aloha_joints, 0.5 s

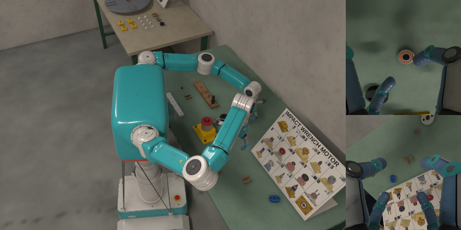R joints 104 78 -65 104 118 -108 21, 398 -302 334, 0 0 -100, 83 56 0, 65, tips 0 -39 123, 39 0 123, 0 39 123, -39 0 123. L joints 87 20 -80 50 -88 82 12, 582 84 40, 0 0 -100, 83 -56 0, 38, tips 0 26 111, 95 0 110, 0 -26 111, -95 0 110. Torso joints 404. Base. Camera 105 -1058 1329, 4 68 -73, 100 -7 -2
[1.526, 0.355, -1.403, 0.868, -1.538, 1.425, 0.206, 0.30, 0.000, 0.026, 0.111, 0.095, 0.000, 0.110, 0.000, -0.026, 0.111, -0.095, 0.000, 0.110, 1.808, 1.364, -1.137, 1.820, 2.056, -1.887, 0.359, 0.52, 0.000, -0.039, 0.123, 0.039, 0.000, 0.123, 0.000, 0.039, 0.123, -0.039, 0.000, 0.123, 0.404, 0.000, 0.000, 0.000]

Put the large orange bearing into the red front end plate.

[1.514, 0.349, -1.409, 0.863, -1.547, 1.405, 0.214, 0.30, 0.000, 0.026, 0.111, 0.097, 0.000, 0.109, 0.000, -0.025, 0.111, -0.097, 0.000, 0.109, 1.808, 1.364, -1.139, 1.821, 2.054, -1.887, 0.359, 0.52, 0.000, -0.039, 0.123, 0.039, 0.000, 0.123, 0.000, 0.040, 0.123, -0.039, 0.000, 0.123, 0.404, 0.000, 0.000, 0.000]
